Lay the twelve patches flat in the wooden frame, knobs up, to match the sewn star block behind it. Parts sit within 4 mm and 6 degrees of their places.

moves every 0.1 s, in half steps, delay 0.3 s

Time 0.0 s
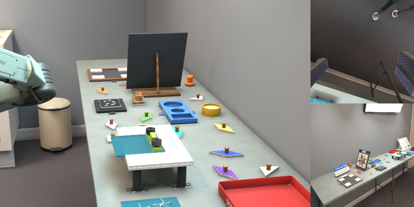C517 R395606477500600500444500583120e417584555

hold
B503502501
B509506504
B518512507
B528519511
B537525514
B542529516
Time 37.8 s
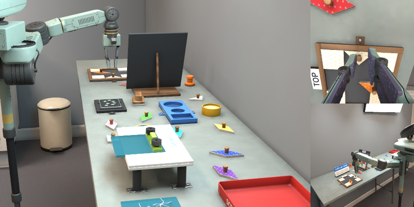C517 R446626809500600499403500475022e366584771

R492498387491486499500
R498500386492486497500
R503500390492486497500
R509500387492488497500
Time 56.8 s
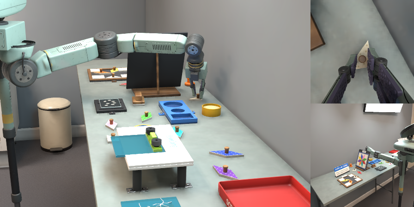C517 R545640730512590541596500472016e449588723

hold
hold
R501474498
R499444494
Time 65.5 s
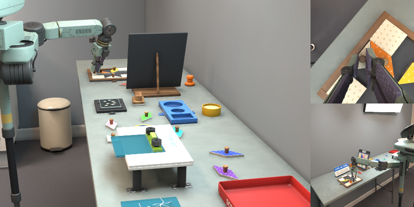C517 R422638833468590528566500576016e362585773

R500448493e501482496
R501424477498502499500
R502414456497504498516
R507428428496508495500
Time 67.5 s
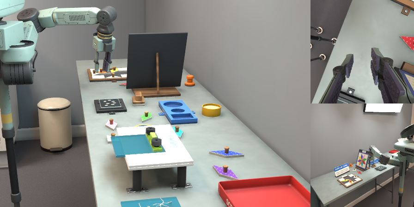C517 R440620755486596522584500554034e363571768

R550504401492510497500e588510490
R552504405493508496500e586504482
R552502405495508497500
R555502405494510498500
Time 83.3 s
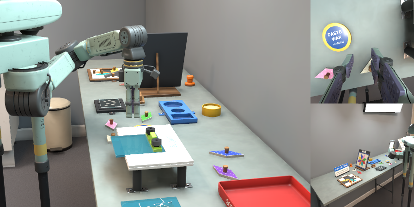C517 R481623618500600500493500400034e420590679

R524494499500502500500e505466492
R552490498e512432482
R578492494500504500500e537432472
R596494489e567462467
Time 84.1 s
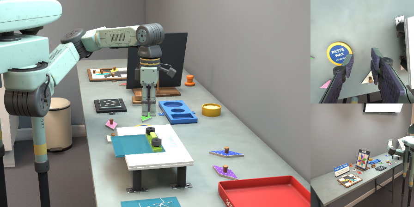C517 R497621617499600500491500400034e429578674

R591500445501504498500
R588500438499506497500
R584502433499506497500
R584504430499504497500
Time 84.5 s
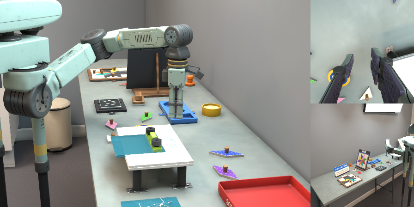C517 R518621610499600500487499401034e448577664

R583510432501504498500
R582518437501504498500
R570528448499504497500
R557536461499504497500
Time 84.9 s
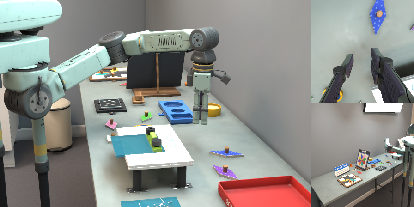C517 R537622597499600499483499401034e465577649

R536536478
R518534488
R505520496
hold
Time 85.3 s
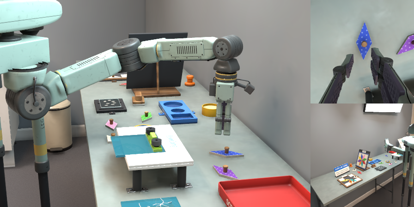C517 R552627586499600500481500402034e477581634

hold
hold
hold
R499502502
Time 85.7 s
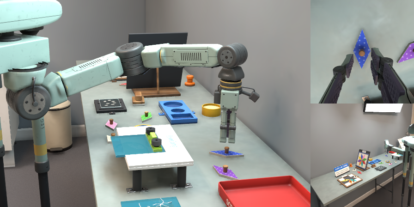C517 R554631584500600500480500402034e479583632

hold
hold
R500500500500502500500
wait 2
R500524500
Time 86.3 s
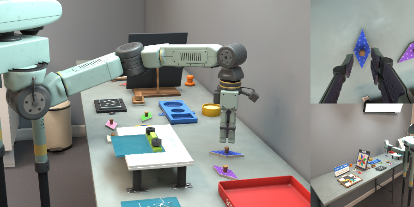C517 R554631584500600500480500402034e479583633

R502546501
R502550501
R502534501500500500466
R500520500
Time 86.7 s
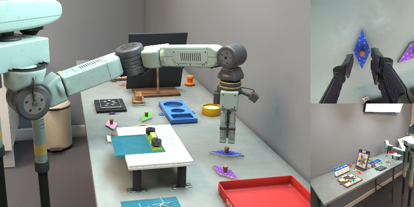C517 R554633584500600500479500402034e479584633

R500508500
hold
hold
hold
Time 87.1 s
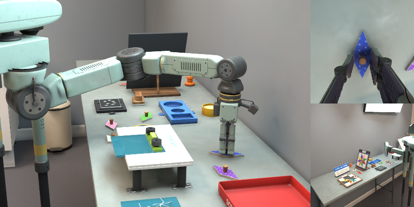C517 R554641585500600500479500402028e479588634

hold
R498474503
R492448509
R475430527
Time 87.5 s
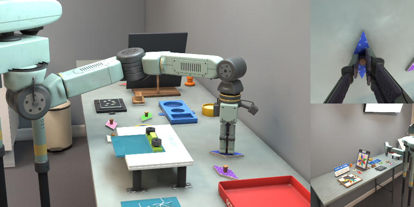C517 R554641585500600500479500402012e479588634

R459432548
R447444566
R439464575
R435484577
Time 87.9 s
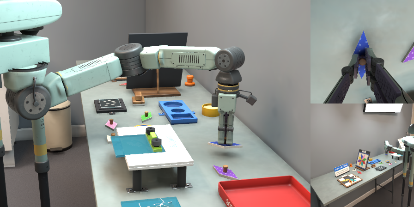C517 R552632587500600500479500402012e477583636

R430494578
R421498573
R417500565e423508567
R410500554
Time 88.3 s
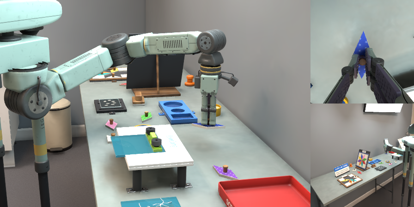C517 R539624602501600500479500402012e464578651

R405502543
R401502531
R398502521
R392500511499498502500
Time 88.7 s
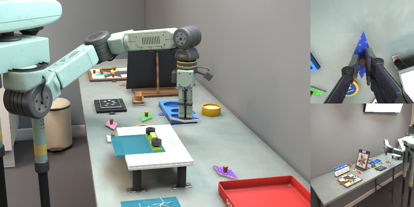C517 R521623616501600500479500402012e447579665

R395500500
R409502493
R423502490
R442502491e472524513
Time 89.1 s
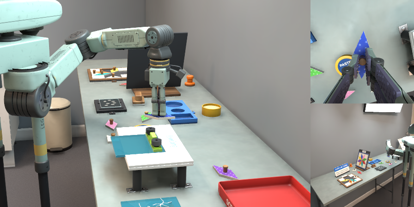C517 R499623621501600500480500402012e428579674

R461500494e495538511
R482500498e503528507
R494502498e504510501
Re506504499
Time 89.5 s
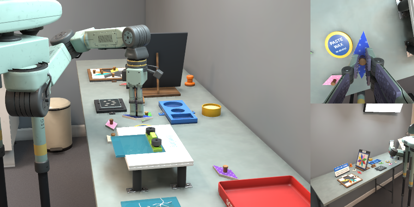C517 R483623619501600500480500402012e416581678

R500500500
hold
Re511520502
Re524544504
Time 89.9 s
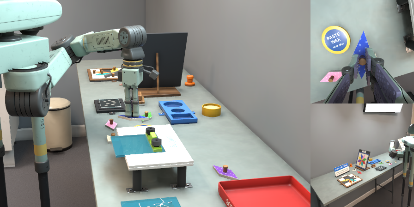C517 R480623618500600500480500402012e417585679

Re529552502
hold
hold
hold
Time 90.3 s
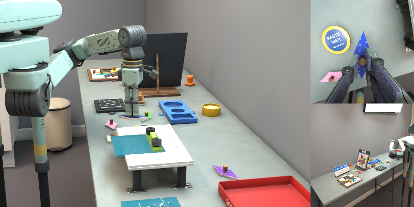C517 R480623618500600499480499402012e419590679

B499501501
B495503507
R500500500 B486508520
B474514536
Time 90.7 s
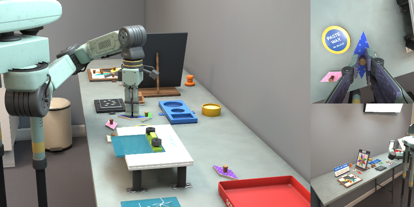C517 R480623618500600500480500402012e421594680

B463519551
B457522560
B453524566
B451525568
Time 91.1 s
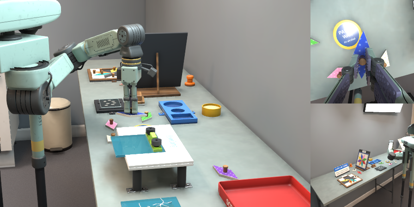C517 R478623631500600500486500401012e415593689

B453524565
B458522559
B466518549
B475513535
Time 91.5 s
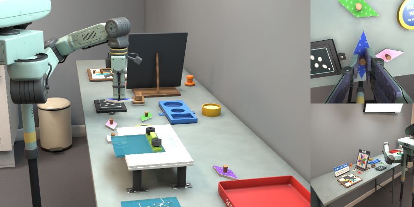C517 R463623673500600499505499400012e391594718

B487507519
B496503508
B498506509
B494514519
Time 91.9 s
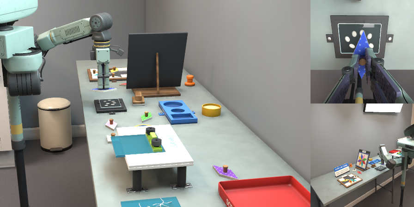C517 R445623704501600499520499402012e367594738

B489523531
B485530540
B483534547
B481537551
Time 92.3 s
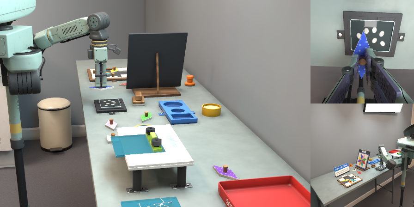C517 R443623711500600500523500403012e363593743

B480538553
B481537552
B482535550
B484532544
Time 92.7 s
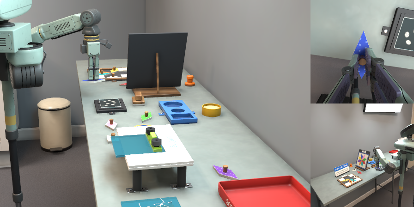C517 R430623742500600500536499407012e347594762

B486528538
B490521530
B493514520
B497505508
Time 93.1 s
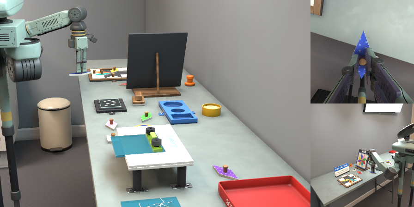C517 R412623773501600499550499413012e327594780

hold
hold
hold
hold
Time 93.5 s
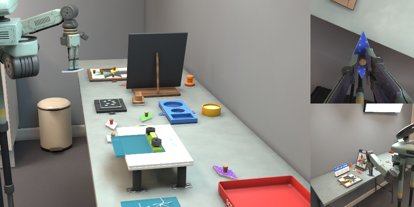C517 R402623785501600499555499417012e317594787

hold
hold
R518500519e508468498
R538500541e517436497
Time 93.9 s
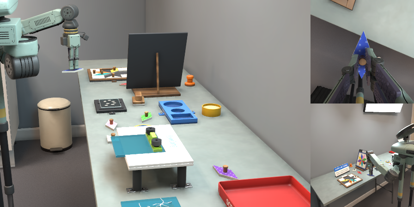C517 R403623785500600500555500416012e318593787

R553500561e533418497
R564498573e549430506
R569498581e565460518
R571500582
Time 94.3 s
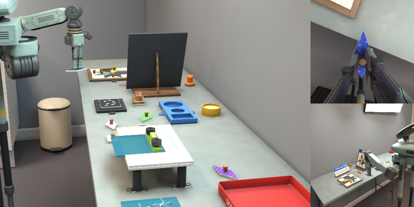C517 R408623790500600499555499416012e319587786

R570500579503498499500
R570500579
R570500579
R571500582
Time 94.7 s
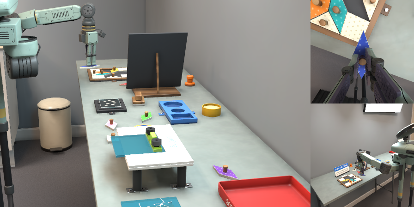C517 R422623808500600499555499417012e333578790

R570502579
R570506579
R571516578501498498500
R566526574
